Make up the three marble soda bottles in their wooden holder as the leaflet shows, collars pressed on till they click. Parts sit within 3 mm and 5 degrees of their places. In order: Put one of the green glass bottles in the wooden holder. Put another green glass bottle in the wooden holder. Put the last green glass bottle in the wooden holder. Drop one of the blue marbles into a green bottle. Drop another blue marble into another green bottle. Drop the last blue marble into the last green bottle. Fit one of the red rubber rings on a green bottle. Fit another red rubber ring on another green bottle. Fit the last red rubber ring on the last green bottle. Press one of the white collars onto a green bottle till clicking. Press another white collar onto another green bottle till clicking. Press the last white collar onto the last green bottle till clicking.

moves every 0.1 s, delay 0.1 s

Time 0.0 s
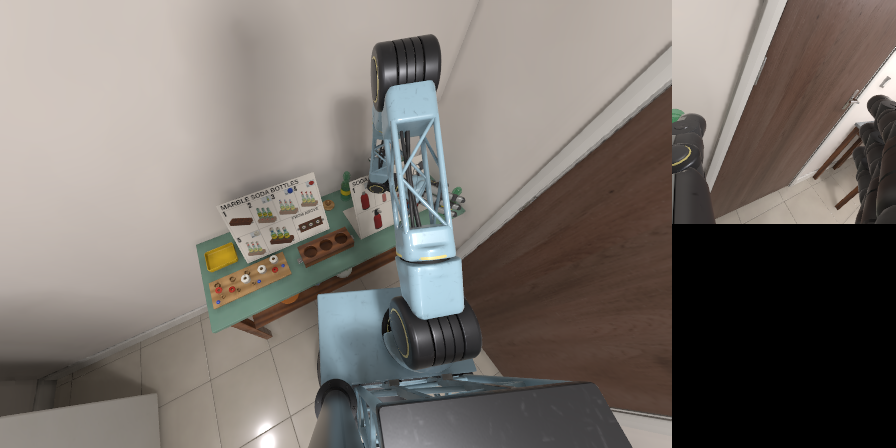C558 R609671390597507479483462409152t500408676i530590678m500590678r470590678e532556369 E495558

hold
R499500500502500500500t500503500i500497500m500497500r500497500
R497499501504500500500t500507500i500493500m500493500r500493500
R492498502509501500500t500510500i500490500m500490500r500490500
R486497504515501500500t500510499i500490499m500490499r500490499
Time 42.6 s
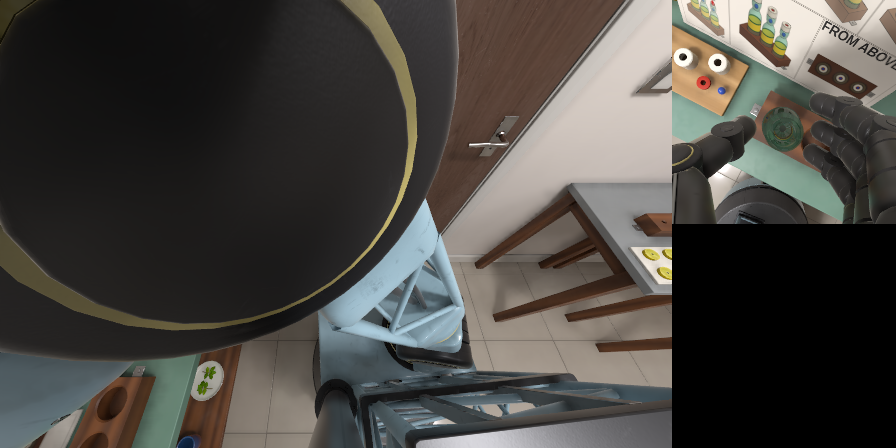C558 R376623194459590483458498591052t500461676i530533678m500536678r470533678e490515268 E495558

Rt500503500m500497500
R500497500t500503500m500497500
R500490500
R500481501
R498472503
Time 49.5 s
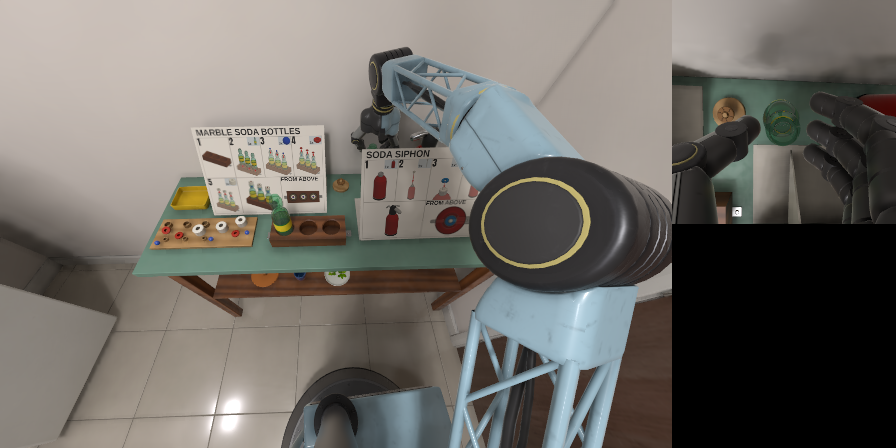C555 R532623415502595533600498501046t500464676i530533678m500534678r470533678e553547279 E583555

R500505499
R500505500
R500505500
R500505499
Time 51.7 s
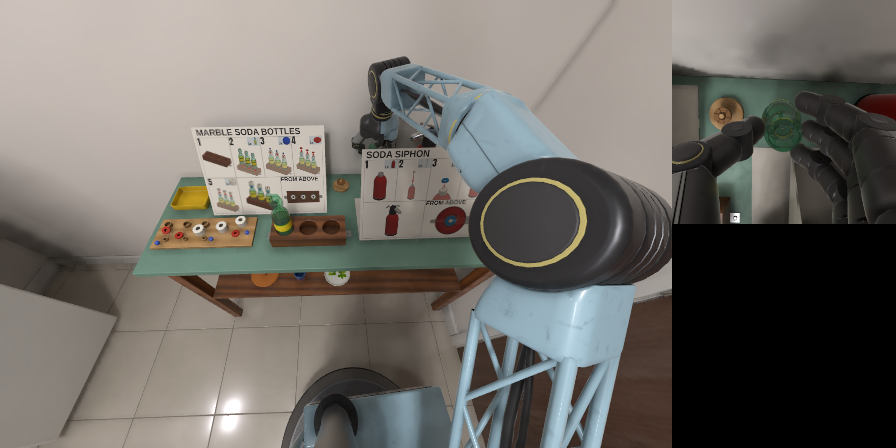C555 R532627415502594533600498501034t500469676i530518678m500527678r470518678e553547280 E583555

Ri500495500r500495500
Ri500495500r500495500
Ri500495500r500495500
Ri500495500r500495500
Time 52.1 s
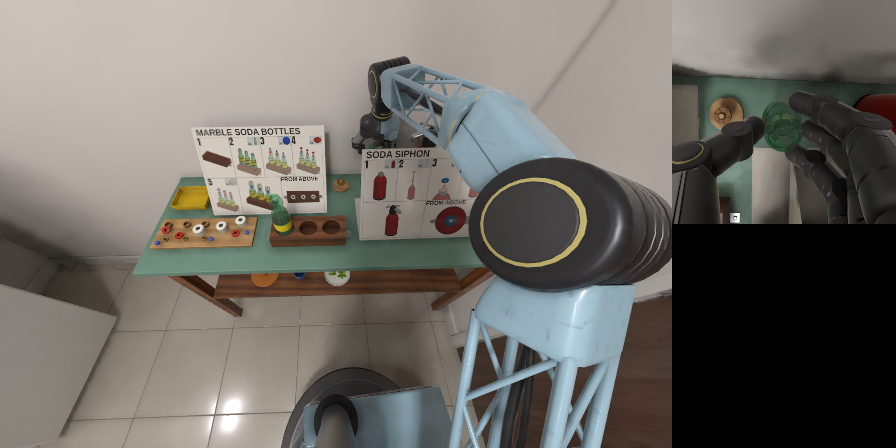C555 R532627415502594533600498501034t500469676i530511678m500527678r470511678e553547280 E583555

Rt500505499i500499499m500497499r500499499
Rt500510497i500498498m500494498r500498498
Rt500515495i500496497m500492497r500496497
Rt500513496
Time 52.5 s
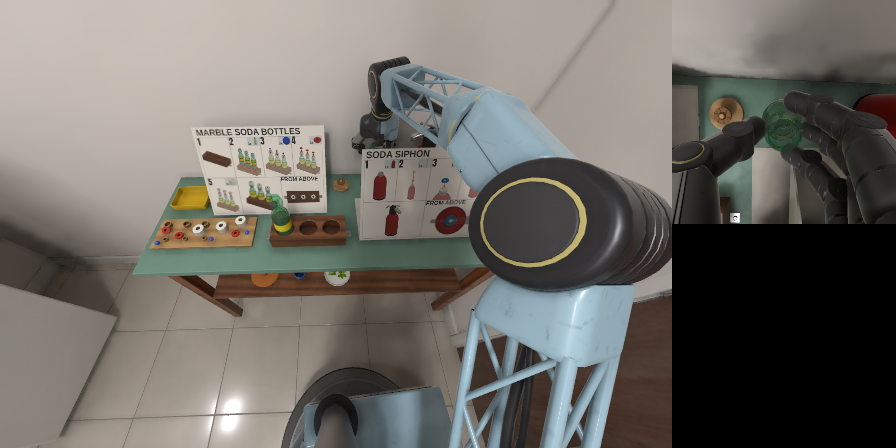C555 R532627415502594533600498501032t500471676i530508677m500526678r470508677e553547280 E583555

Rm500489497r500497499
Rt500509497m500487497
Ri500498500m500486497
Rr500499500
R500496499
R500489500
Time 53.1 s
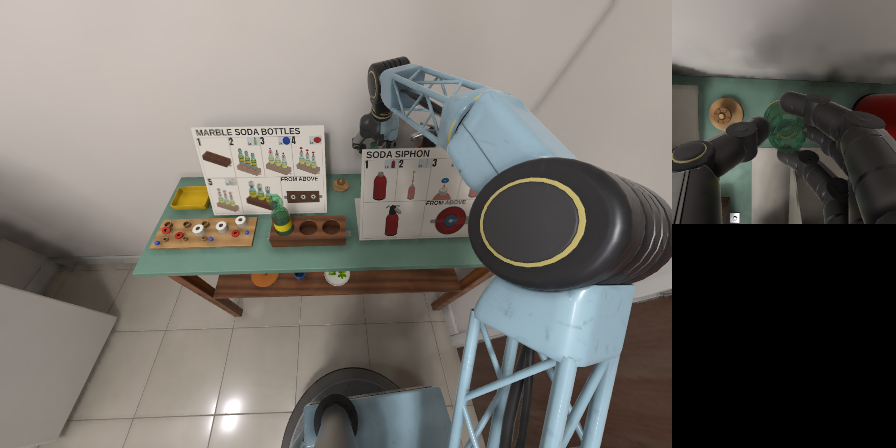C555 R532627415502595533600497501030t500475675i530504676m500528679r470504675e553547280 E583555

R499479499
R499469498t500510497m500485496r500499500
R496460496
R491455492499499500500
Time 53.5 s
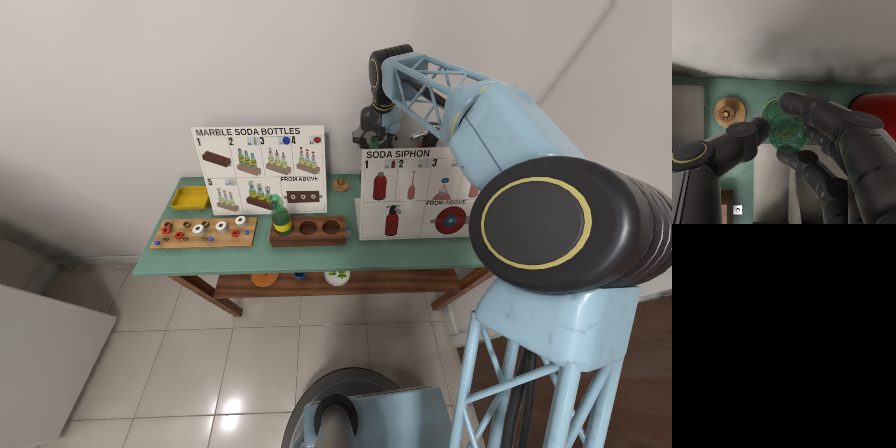C555 R532617414502594533600497501030t500475675i530504676m500528679r470503675e551545278 E583555

R484453486499498500500e494488490
R478456480500497500500e495483485
R474462475500496500500
R468469471500496500500
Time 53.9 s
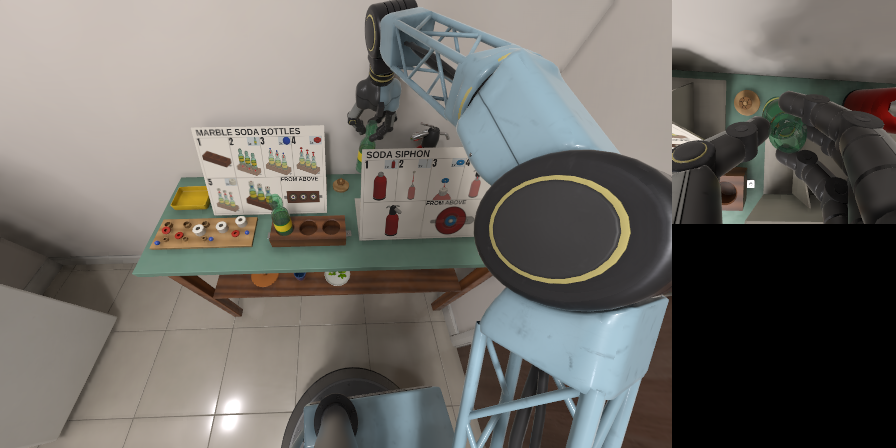C555 R524598408501595533600498505030t500475675i530504676m500528679r470503675e549538271 E583555

R466476469500495500500i500498499
R465482466500495500500
R464488464499495500500
R463495463499494500500
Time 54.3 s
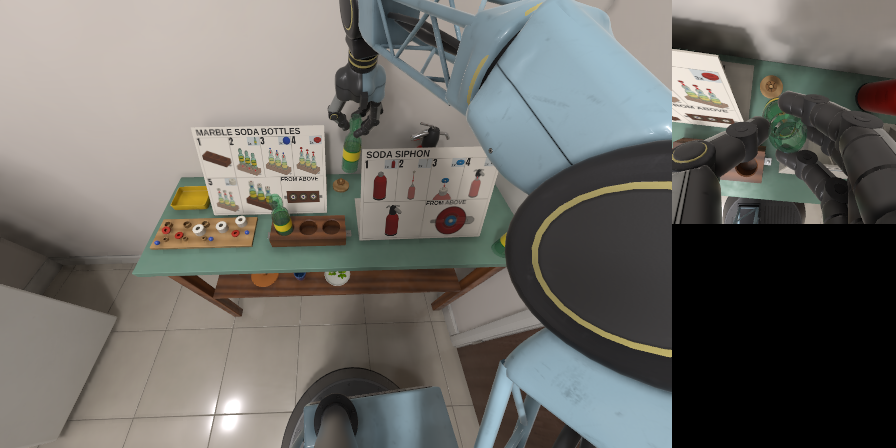C555 R509589394499594533599497512030t500475675i530503675m500528679r470503675e545527260 E583555

R465503462499494500500
R467510461500495501500
R469516462500495501500
R473522463499495500500m500484495
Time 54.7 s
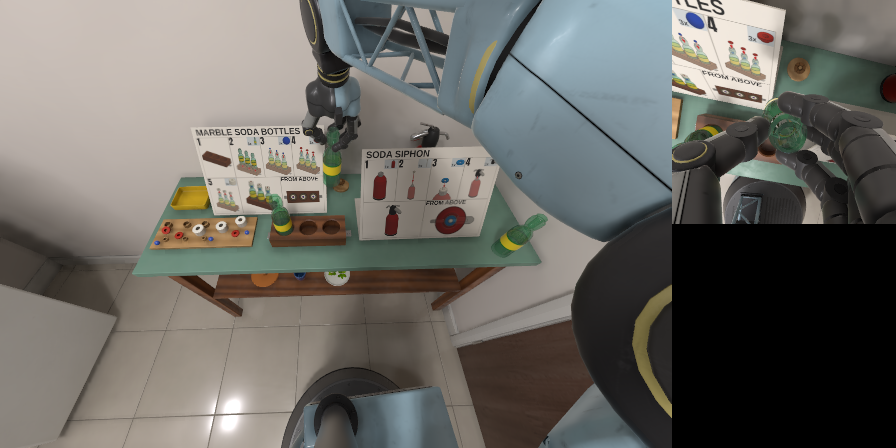C555 R496591380496594533598497519030t500475675i530503675m500528679r470502675e543521250 E583555

R475525464499495500500e499490482
R475526465499495500500
R478525467499496500500
R480522472500496501500
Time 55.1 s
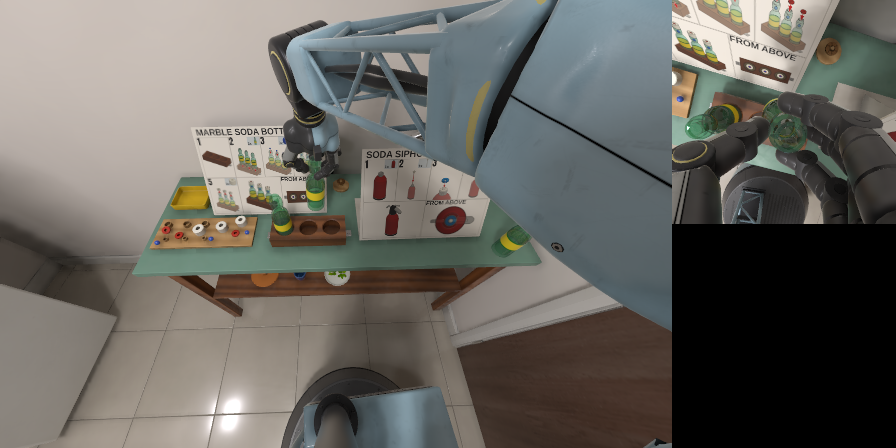C555 R483604363494595532596497527030t500475675i530502675m500528679r470502675e540515240 E583555

R486517478500497501500
R492513487t500509497i500500501
R495509493499499500500
R498504497
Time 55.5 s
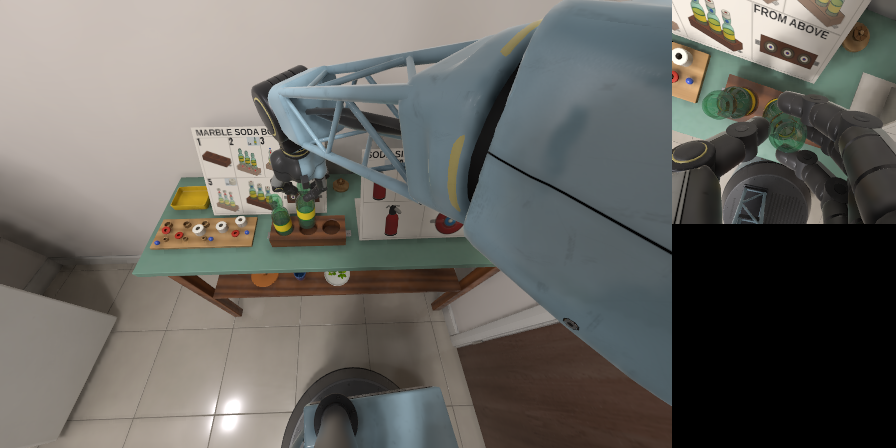C555 R477612355493595532595497530030t500475675i530503676m500528679r470502675e539514238 E583555

hold
hold
hold
R501500499
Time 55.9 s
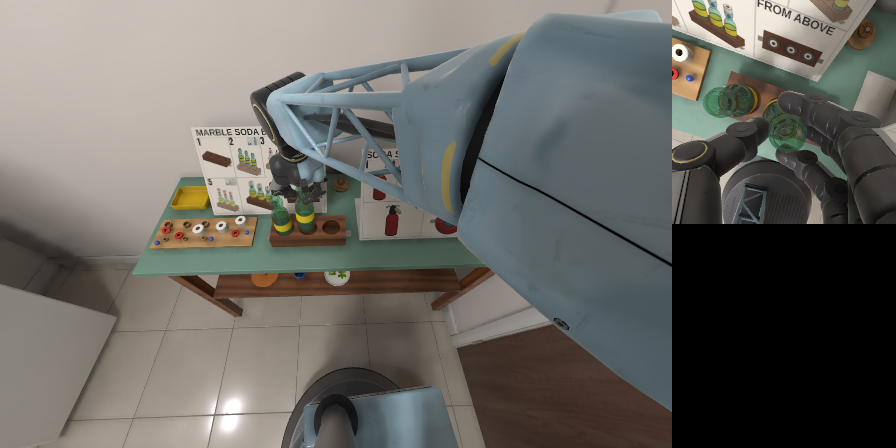C555 R477612354493595531595497531030t500475675i530503676m500528679r470502675e539514238 E583555

R500502499
R500503500
R500504500
R500505499t500509498i500499499m500483495
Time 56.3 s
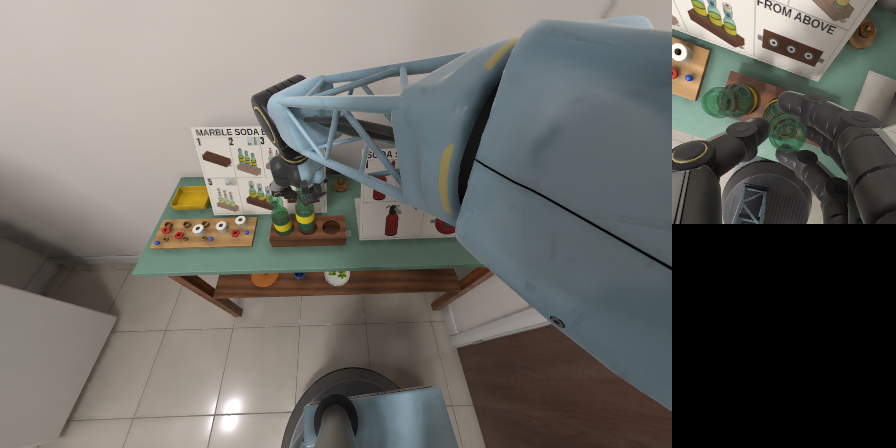C555 R477614355492595531595497531030t500475675i530503676m500528679r470502675e539514239 E583555

R500505498
R500504499
R500504499
R500505499t500511497r500499500
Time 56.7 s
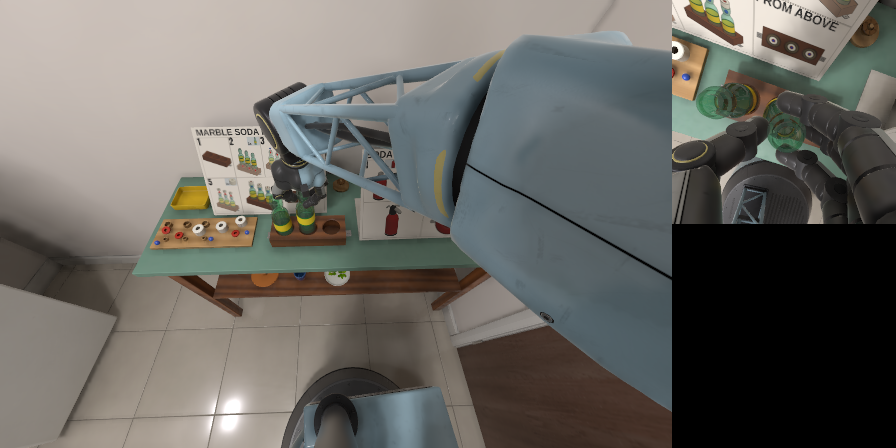C555 R477616354493595531595497531030t500474676i530502675m500527679r470502675e539514239 E583555

R499505499
R500504500
R500504500
R500504499
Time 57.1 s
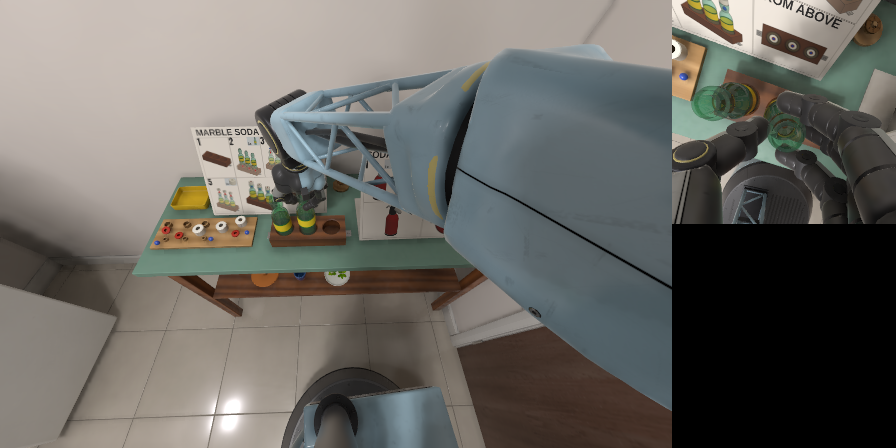C555 R477619354493595531595497531030t500474676i530502675m500528679r470502675e539515240 E583555

R500505499
R500504499
R500504500
R500505500
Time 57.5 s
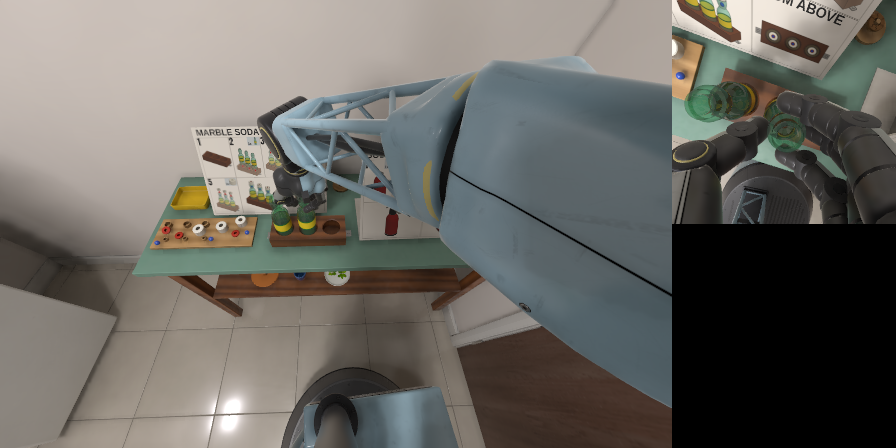C555 R476621354492595531595497531030t500474676i530502675m500528679r470502675e539515241 E583555

R500505499
R501504499
R501504499
R500504500
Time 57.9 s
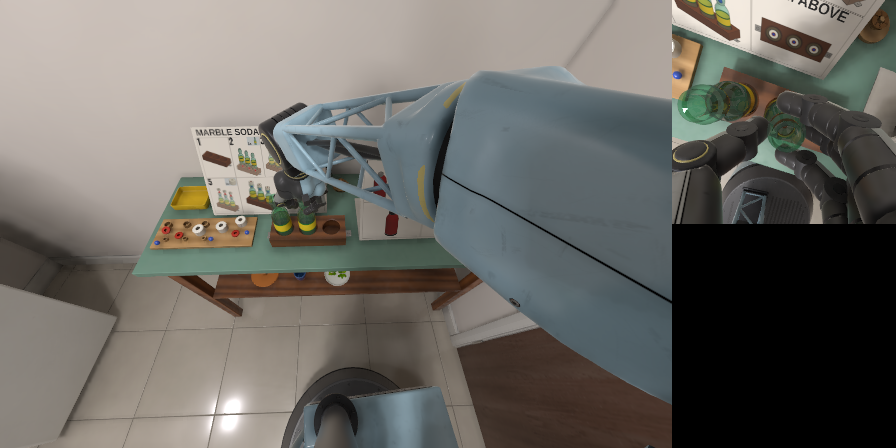C555 R476624354493595531595497531030t500474676i530502675m500527679r470502675e539516242 E583555

R500499500
R501498500
hold
hold
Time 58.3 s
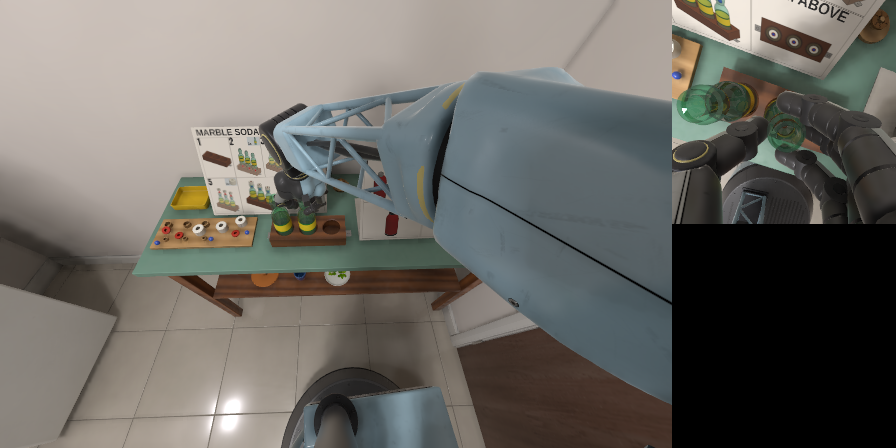C555 R476624354492595531595497531030t500474676i530502675m500527679r470502675e539516242 E583555

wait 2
R500500500t500509497m500487496
Rt500503499m500496499
Rt500499500m500501500
Ri500501500r500501500
Rt500499500i500502500r500502500
Rt500499500i500502500m500501500
Rt500497500i500504500m500503500r500504500
Rt500493499i500513501m500506499r500510501
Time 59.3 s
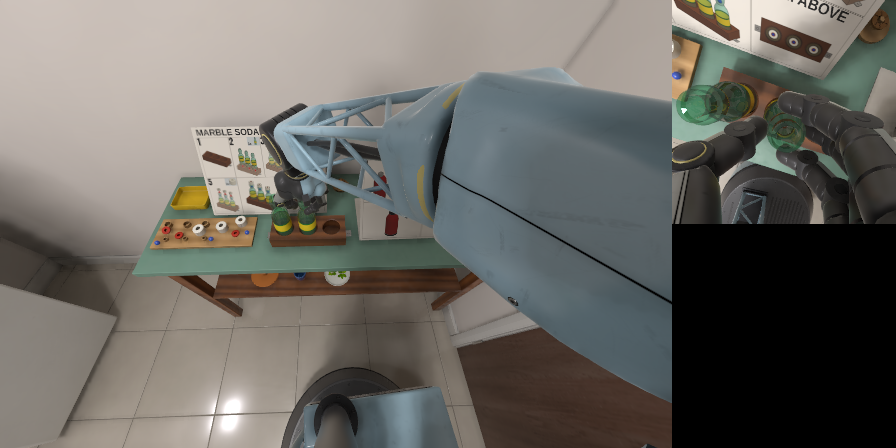C555 R476624355492595531595497531036t500471676i530504675m500530679r470504675e539516242 E583555

Rt500489499i500521502m500508499r500519502
Rt500487499i500522502m500509499r500521502
Rt500493500i500519502m500505500r500520502
Rt500499500m500501500r500513501
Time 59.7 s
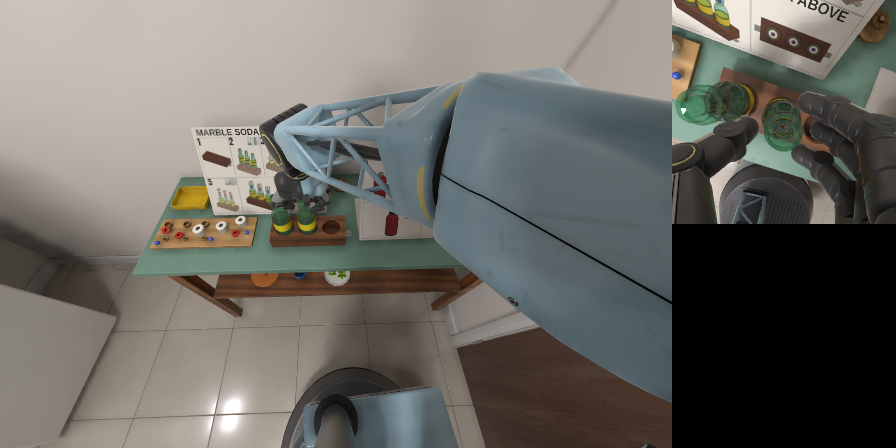C555 R476624355492595531595497531056t500459675i530527677m500539678r470526677e539516242 E583555

Rt500503501r500508501
Rm500498500
Rt500503500m500497500
Rt500503500m500497500
Rm500497500
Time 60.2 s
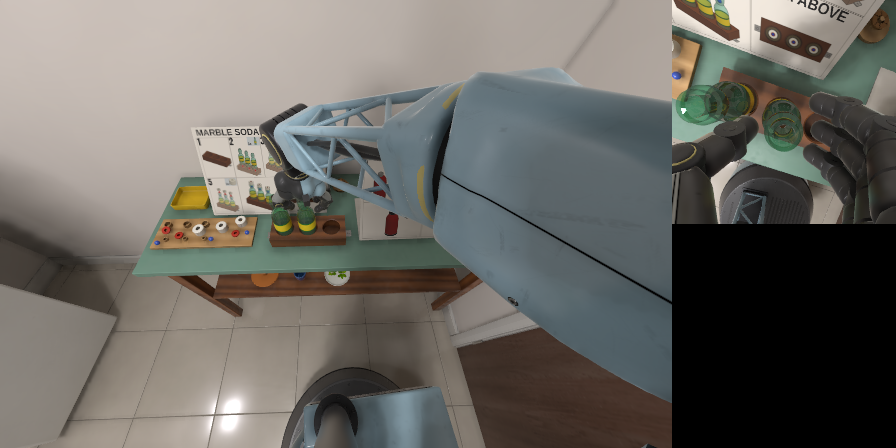C555 R476624355492595531595497531050t500463676i530533678m500537678r470533678e539516242 E583555

R500498499m500497500
R500492499
R501484500
R504474500
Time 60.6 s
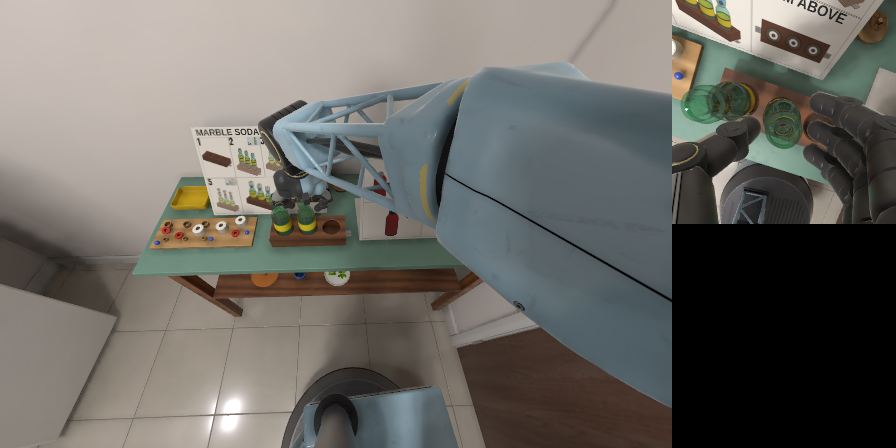C555 R476621354492595531595498531046t500464676i530533678m500534678r470533678e539515241 E583555

R508467499501501500500
R517462498501504500500
R527462497500505500500
R538469497500507500500
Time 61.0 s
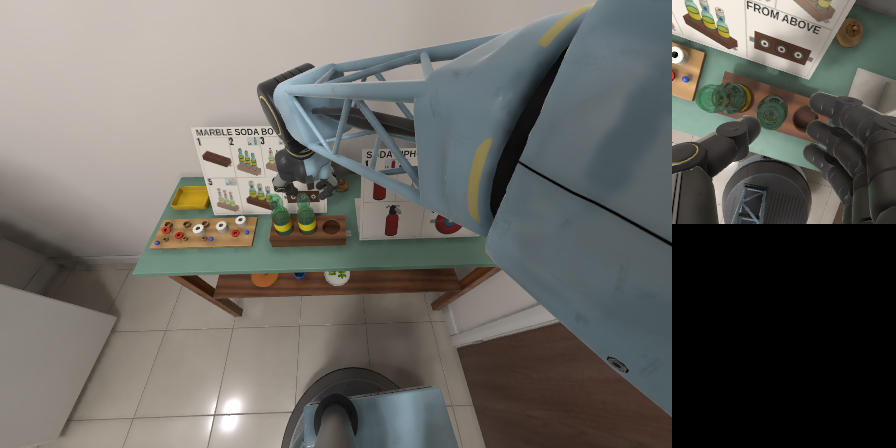C555 R484605354494594533596497526046t500464676i530533678m500534678r470533678e540511232 E583555

R546478497501508499500
R550486496502509499500
R551490496501510500500
R552492496501510500500e498494479
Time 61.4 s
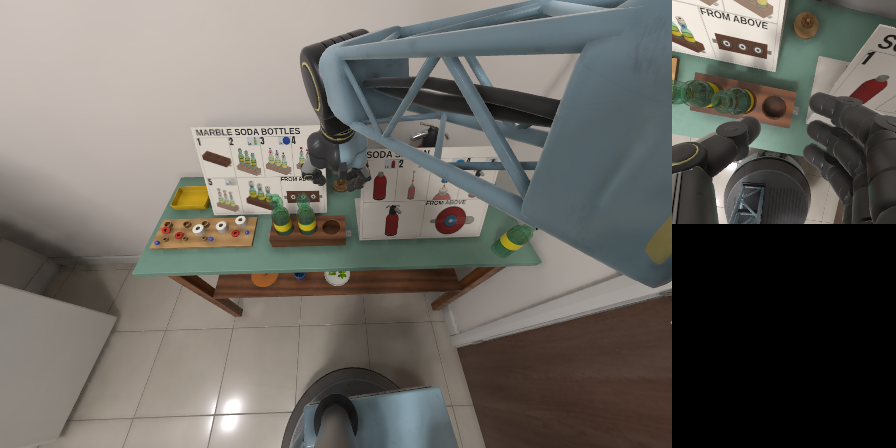C555 R505598352499594535599497513046t500464676i530533678m500534678r470533678e542507221 E583555

R552493496501510499500e496494481
R551493495501510499500e496495483
R552494496501510499500e498496486
R552496496501510499500e499498488
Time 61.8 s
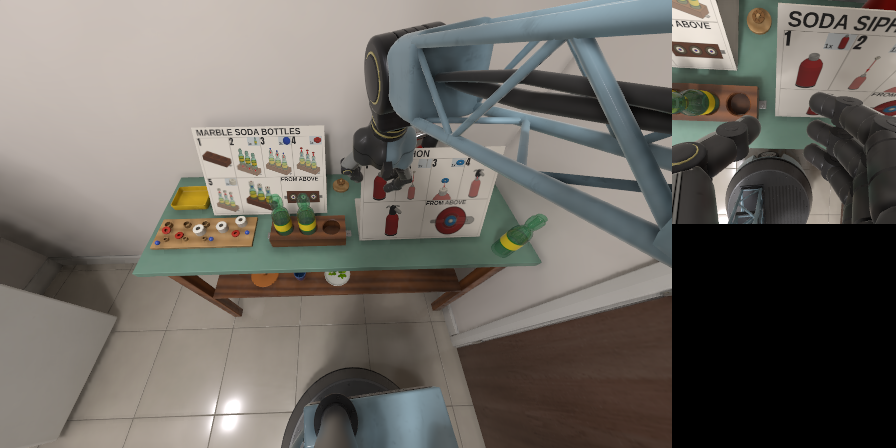C555 R528595350504593537600496498046t500464676i530533678m500534678r470533678e540505213 E583555

R552497495502510499500e499498490
R552499495502509499500
R552500495501509499500
R553501495501510499500
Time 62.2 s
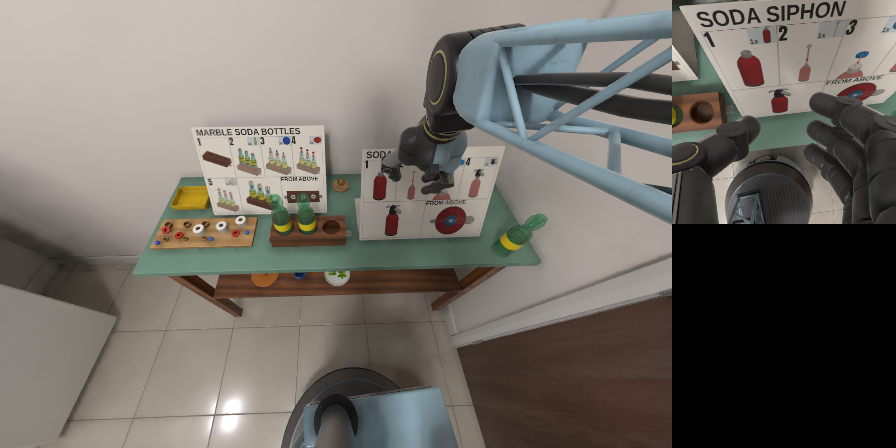C555 R551594348510592538599496484046t500464676i530533678m500534678r470533678e541504210 E583555

R552502495501510499500e501500499
R552504495502510499500
R550506495502510499500
R552508494501510499500
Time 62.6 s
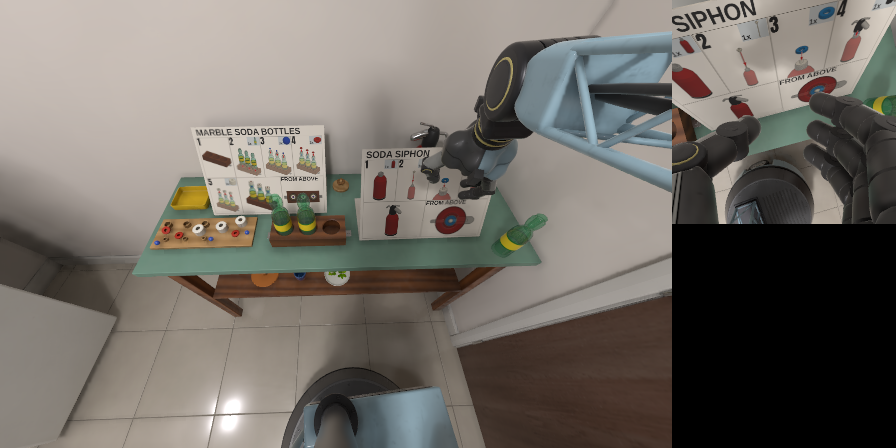C555 R574596346516591538595496469046t500464676i530533678m500534678r470533678e543505210 E583555

R551509494501509499500e504502506
R551510494501509499500
R550511494502509499500
R551512494502510499500e506502511
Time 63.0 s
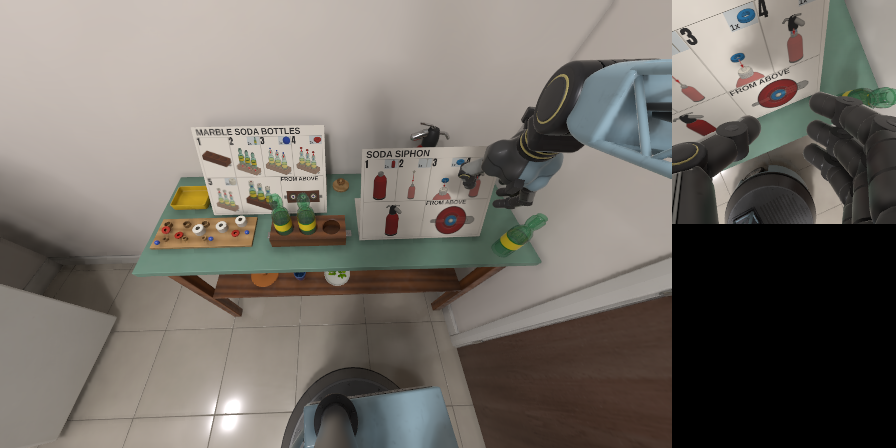C555 R596600344522590537590496457046t500464676i530533678m500534678r470533678e546505213 E583555

R550513494501510499500
R549512494501509499500
R552513494502509499500e508506515
R549511494502509499500e507506516
